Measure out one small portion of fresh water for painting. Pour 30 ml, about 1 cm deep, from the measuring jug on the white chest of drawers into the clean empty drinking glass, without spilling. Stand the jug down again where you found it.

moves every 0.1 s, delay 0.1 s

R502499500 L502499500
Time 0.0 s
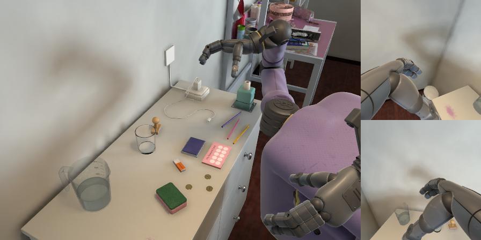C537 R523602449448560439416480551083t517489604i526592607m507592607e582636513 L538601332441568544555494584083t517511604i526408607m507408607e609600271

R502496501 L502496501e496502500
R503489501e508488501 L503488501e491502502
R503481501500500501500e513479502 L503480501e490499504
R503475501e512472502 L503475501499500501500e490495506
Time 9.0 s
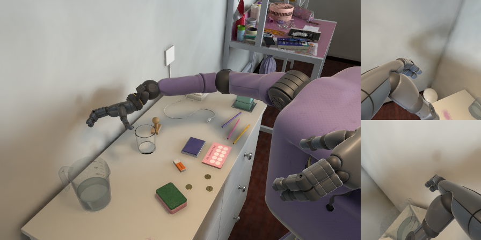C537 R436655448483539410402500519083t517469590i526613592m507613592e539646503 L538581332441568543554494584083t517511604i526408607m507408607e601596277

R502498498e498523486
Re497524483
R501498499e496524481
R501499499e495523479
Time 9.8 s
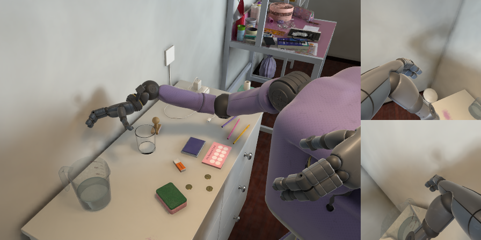C537 R436655448482539410402500520083t517469590i526613592m507613592e537664490 L538580332441568543554494584083t517511604i526408607m507408607e601595277

hold
hold
R501500499500499500500
R500504498500498500500
R497513495500495500500
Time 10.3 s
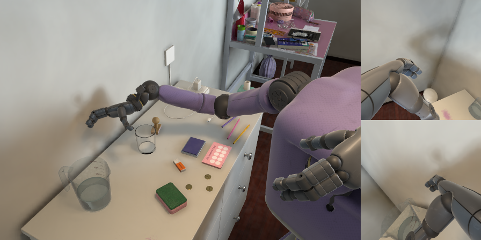C537 R436655448483539410402500519083t517469590i526613592m507613592e537664489 L538580332441568543554494584083t517511604i526408607m507408607e601596277

R493524490500491500500
R488534482500488500500
R484538475500486500500
R483533468500486501500
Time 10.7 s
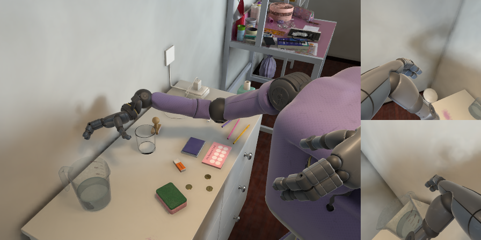C537 R432666443494539408400501507083t517469590i526613592m507613592e531665483 L538580332441568543554494584083t517511604i526408607m507408607e600596277

R484526464500488501500
R489517467500492500500
R494508473
R497503478501499501500
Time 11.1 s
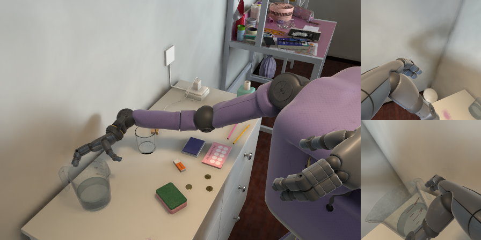C537 R425679429510538408401500489083t517469590i526613592m507613592e518662467 L538581332441568543554494584083t517511604i526408607m507408607e600596277

R499499482
R499498486
R500498490
R501498494
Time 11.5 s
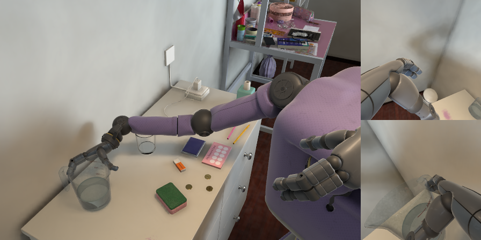C537 R424681421511539409401500488083t517469590i526613592m507613592e516663462 L538580332441568543554494584083t517511604i526408607m507408607e601595278

hold
hold
Rt500503503i500495504m500495504
Rt500504504
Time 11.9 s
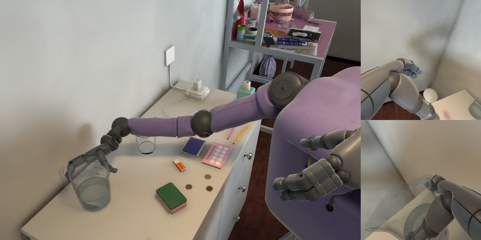C537 R423681419511539409401500488083t517469590i526613592m507613592e516663462 L538580332441568543554494584083t517511604i526408607m507408607e600595278

Ri500495504m500495504
Rt500499499i500495504m500495504
R501498499t500498498i500495504m500495504
Ri500495504m500495504
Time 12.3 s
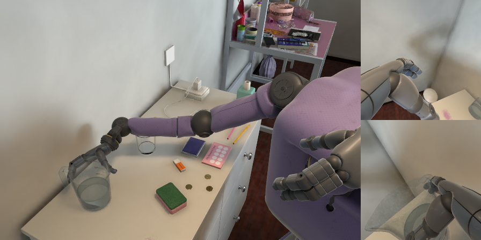C537 R423681419511539409401500488083t517471592i526606598m507606598e516663462 L538580332441568543554494584083t517511604i526408607m507408607e600595278

Ri500495503m500495503
Ri500499500m500495504
Ri500501499m500494503
hold
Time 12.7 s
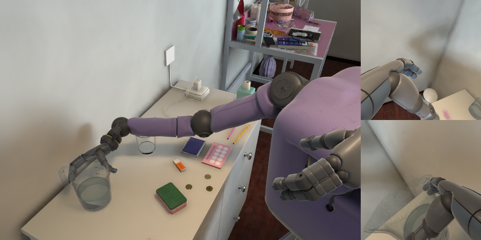C537 R423681419510539409401500489083t517469591i526602601m507602601e516663462 L538580332441568543554494584083t517511604i526408607m507408607e600595278

Rm500494503
hold
hold
Rm500497502
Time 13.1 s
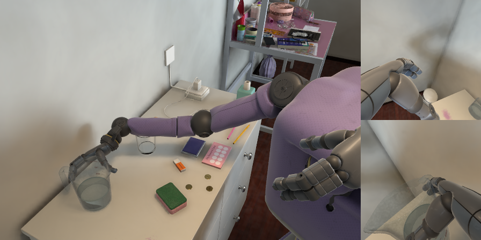C537 R423681419510539409401500488083t517469591i526602601m507602601e516663462 L538580332441568543554494584083t517511604i526408607m507408607e600596278

Rt500509506i500490503m500494502
Rt501520511i500479504m500489503
Rt501530515i500470504m500484504
hold
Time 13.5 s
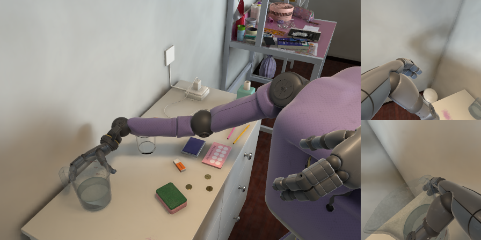C537 R423681419511539409401500488083t517474594i526600601m507600601e516663462 L538580332441568543554494584083t517511604i526408607m507408607e601596277

Rt501527511i500469503m500483504
Rt503526509i500469503m500484504
Rm500483504
hold
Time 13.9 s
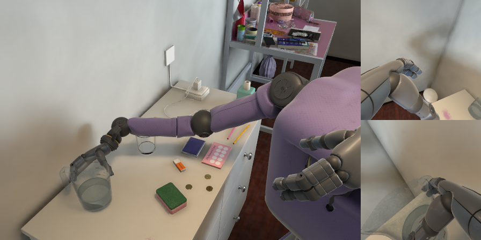C537 R423680419510539409401500489083t516480599i526597603m507597603e516663462 L538580332441568543554494584083t517511604i526408607m507408607e601596277

hold
hold
hold
hold
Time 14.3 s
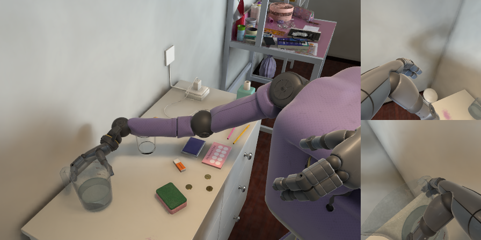C537 R423680419510539408401499489083t516479599i526596603m507595603e516663461 L538580332441568543554494584083t517511604i526408607m507408607e601595277

Rt501524508
hold
Rt501523507
R502499499
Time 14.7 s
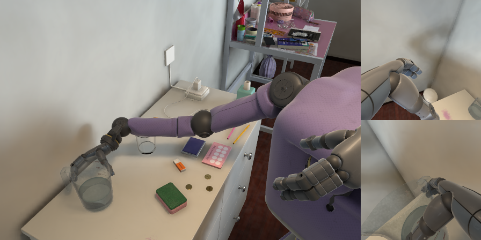C537 R423680419510539408401499489083t517478599i526595604m507595604e516663461 L538580332441568543554494584083t517511604i526408607m507408607e600595278

hold
R502498499500500499500
R501497499499500499500t500522507
R501495499498500500500
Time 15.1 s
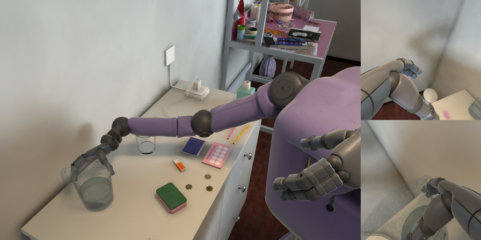C537 R424680419511538408401500488083t517478599i526595604m507595604e516663462 L538580332441568543554494584083t517511604i526408607m507408607e600596278

R501493499497500500500
R501490499496500500500t501521507i500471502m500485503
R501489500497501500500
R502490500498501500500t503520507
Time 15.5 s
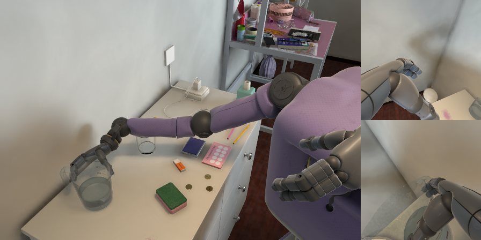C537 R423679419511534407401500488083t513479599i526595604m507595604e516663461 L538581332441568543554494584083t517511604i526408607m507408607e601596277

R502493501498500500500t504519506i500471501
hold
Rt505519506m499485502
hold
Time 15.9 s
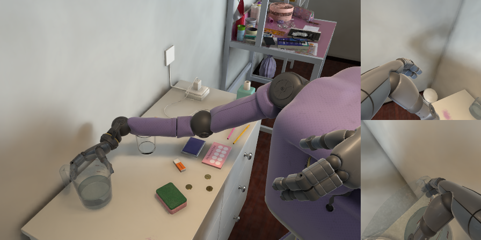C537 R423678419511533406401500488083t513479599i526595604m507595604e516663461 L538580332441568543554494584083t517511604i526408607m507408607e601595278

Rt506518506m499484502
R502496500
R502495500
hold
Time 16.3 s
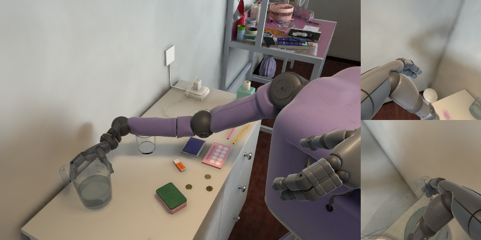C537 R423677419511533406401500488083t514479599i526595604m507595604e516663461 L538580332441568543555494584083t517511604i526408607m507408607e601595277

hold
Rt506518506i499470501m499483502
Ri499470501m499483502
Ri499470501m499483502
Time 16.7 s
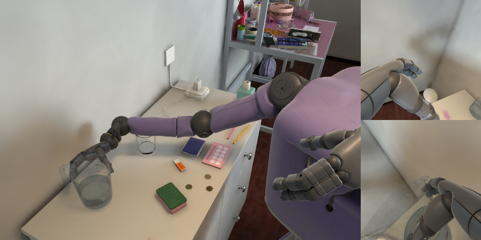C537 R423677419511533406401500488083t515479599i526595604m507595604e516663461 L538580332441568543554494584083t517511604i526408607m507408607e601595277

R502495500i499470501m499483503
R502493500i499470501m499483503
R502489500i499470501m499483503
R502484500i499470501m499483503
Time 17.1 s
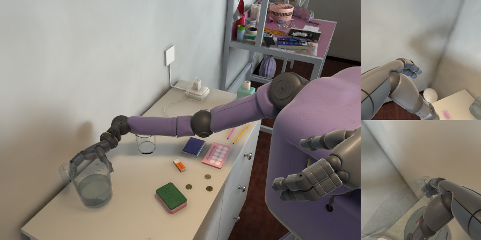C537 R423676419511533406401500488083t516479599i526595604m507595604e516663462 L538580332441568543554494584083t517511604i526408607m507408607e601595277

R503479502500501500500i499470501m499483503
R505476503500502500500i499469501m499482503
R507473506499505500500t504518506i499469501m499482503
R509471509499507500500i499469501m499482503
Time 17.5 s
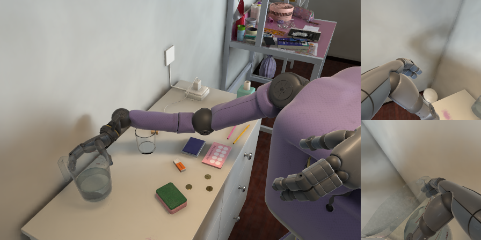C537 R424668420509533406400500491083t516479599i526595604m507595604e517663465 L538580332441568543554494584083t517511604i526408607m507408607e601595277

R513471513499509500500i499469501m499482503
R517471518499512500500i499469501m499482503
R521472522499513500500i499469501m499482503
R524472525499514500500i499469501m499482503
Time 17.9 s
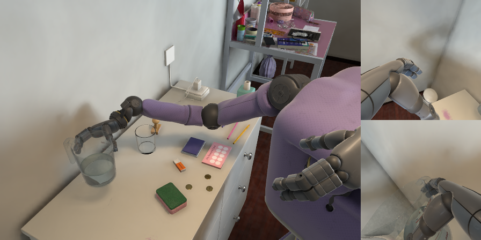C537 R430656427494532405400500506083t516478599i526595604m507595604e525665476 L538580332441568543555494584083t517511604i526408607m507408607e601595277

R526474528499515500500i499469500m499482502
R527477531499515501500i499469500m498482502
R527482532498514501500i499469500m498482502
R526488533498514500500i499469500m498482502
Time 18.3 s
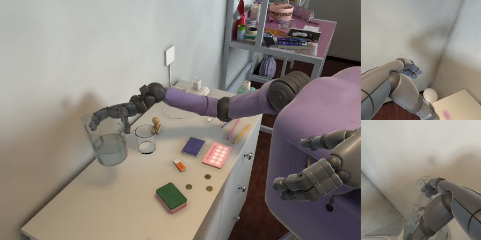C537 R440646440473531409404499528083t516478599i526595605m507594605e539667489 L538580332441568543555494584083t517511604i526408607m507408607e601596277

R525492534499515500500i499469501m498482503
R524495535500515501500i499469501m498481503
R523497535501515502500i499469500m498481502
R522498534502515503500i499469500m498481502
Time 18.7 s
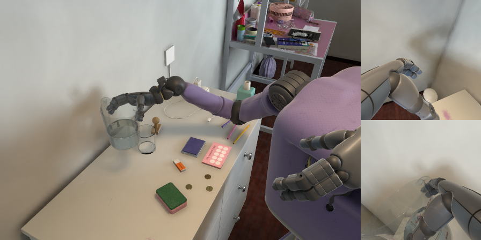C537 R450644455453531417413499549083t516478599i526594605m507594605e553672491 L538580332441568543554494584083t517511604i526408607m507408607e601596277

R521497534503514504500i499469500m498481502
R519497534504514504500i499469500m498481502
R518497535506514504500i499469500m498481502
R517497535507515504500i499469500m498481502
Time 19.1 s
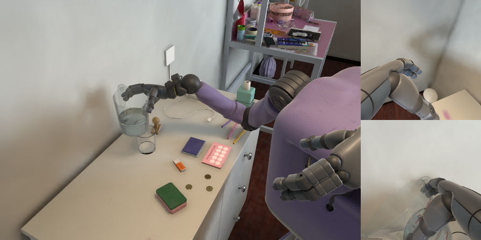C537 R458644471434532432427491567083t516478599i526594605m507594605e564678488 L538580332441568543554494584083t517511604i526408607m507408607e601596277

R516497534508515504500i499469500m498481502
R514498533509514504500i499469500m498481502
R512500532510514504500i499469500m498481502
R511501529510514503500i499469500m498481502
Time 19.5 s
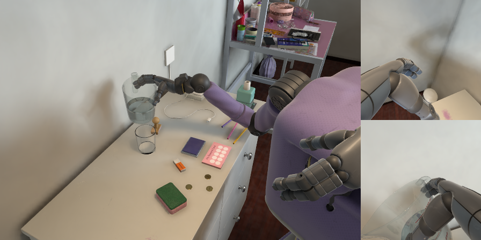C537 R464645487419535453444477580083t516478599i526594605m507594605e571682485 L538580332441568543554494584083t517511604i526408607m507408607e601596277

R509501525510514502500i499469500m499482502
R507502521510514502500i499469500m499482502
R505503516509512502500i499469500m499482502
R504504511508510501500i499469500m499482502
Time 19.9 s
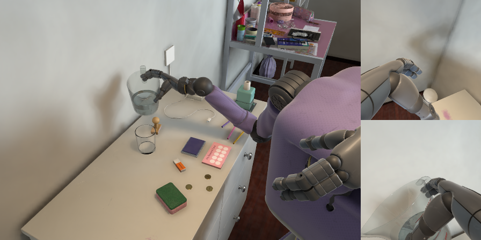C537 R466647499410538478463463585083t517478599i526594605m507594605e573685479 L538580332441568543554494584083t517511604i526408607m507408607e600596277

R503503507507508500500i499469500m499482502
R502502503507506500500i499469500m499482502
R502501501505504501500t502518506i499469500m499482502
R502500500503502501500i499469500m499482502
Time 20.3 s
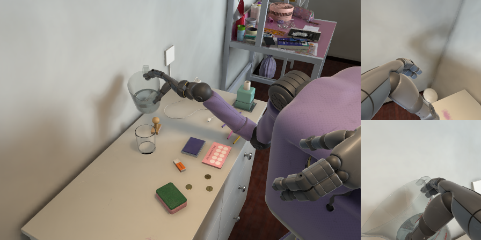C537 R467649502408539492473454585083t517478599i526594605m507594605e572689473 L538581332441568543554494584083t517511604i526408607m507408607e600596277

Ri499469500m499482502
R502498500501500501500i499468500m499482502
R502497500501500501500
R502497499
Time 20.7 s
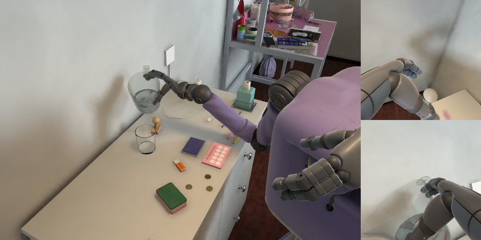C537 R467650503408539494474452584083t517478599i526594605m507594605e572689471 L538580332441568543554494584083t517511604i526408607m507408607e600596277

hold
hold
R502498500501500500500
R502499500502500500500
